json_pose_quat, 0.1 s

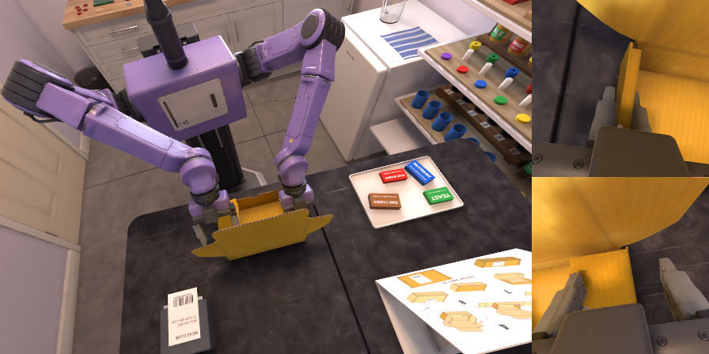R 545 -71 119, 50 -9 -86, -17 -99 0, 84. L 580 158 26, 52 -9 -85, -17 -98 0, 13. Base. Camera 803 0 760, -50 15 -85, 40 91 -7
{"right": {"position": [0.545, -0.071, 0.119], "rotation": [0.023, 0.961, -0.083, 0.262], "gripper": 0.084}, "left": {"position": [0.580, 0.158, 0.026], "rotation": [0.024, 0.957, -0.084, 0.276], "gripper": 0.013}, "base": [0.000, 0.000, 0.000]}

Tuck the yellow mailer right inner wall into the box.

{"right": {"position": [0.548, -0.062, 0.084], "rotation": [0.021, 0.962, -0.081, 0.259]}, "left": {"position": [0.583, 0.158, 0.018], "rotation": [0.025, 0.955, -0.084, 0.285], "gripper": 0.009}}
